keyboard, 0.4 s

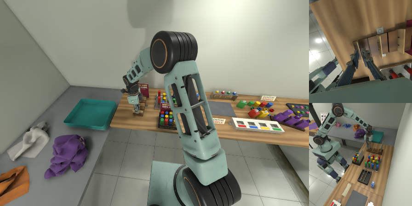R -129 624 468, 0 100 0, 11 0 99, 15. Base. Camera 679, 0 76 65, 100 0 0

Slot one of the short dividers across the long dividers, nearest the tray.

> x14
